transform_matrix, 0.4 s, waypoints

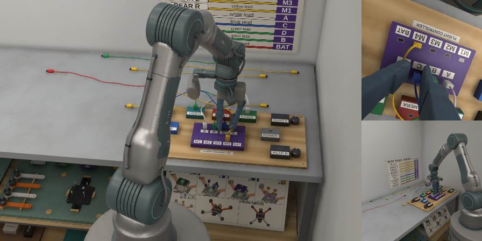R 358 -316 828, -12 10 -99, 35 94 5, 21. Base. Camera -881 94 1964, 74 -17 -65, -24 -97 -3
matrix: -0.930 0.347 -0.123 0.358 0.336 0.936 0.100 -0.316 0.150 0.052 -0.987 0.828; gripper: 0.021
base: 0.000 0.000 0.000

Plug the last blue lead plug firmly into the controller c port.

matrix: -0.930 0.347 -0.122 0.357 0.336 0.937 0.097 -0.316 0.148 0.050 -0.988 0.828; gripper: 0.000
